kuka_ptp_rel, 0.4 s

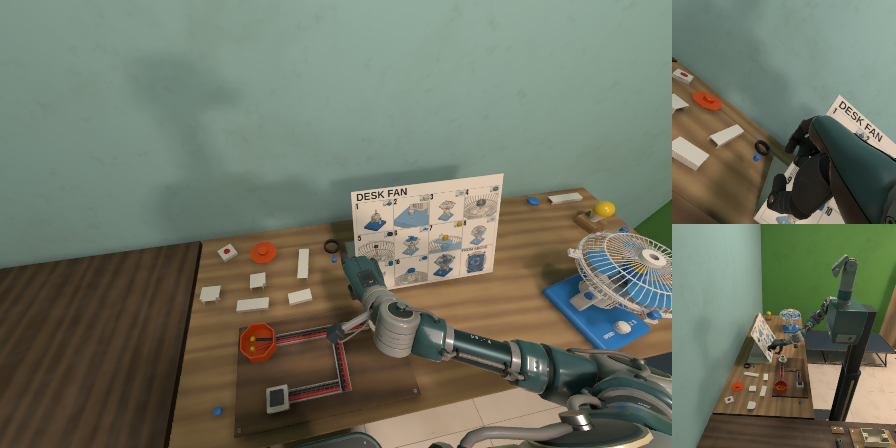R joints 11 52 -54 127 -24 -56 75, 457 -107 133, 46 6 -89, 88 12 46, 17, tips 17 24 107, 17 69 108, 7 44 74, -10 41 66, -22 40 59. Torso joints 804. Base. Camera 129 -13 723, 65 -12 -75, -19 -98 0

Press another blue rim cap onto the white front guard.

PTP_REL {A1 0.19, A2 -0.24, A3 -0.10, A4 -0.11, A5 0.12, A6 -0.14, A7 -0.22}
GRIP(17.6)
SET_base({forward -1.8, left 5.7, turn_left 0.82})
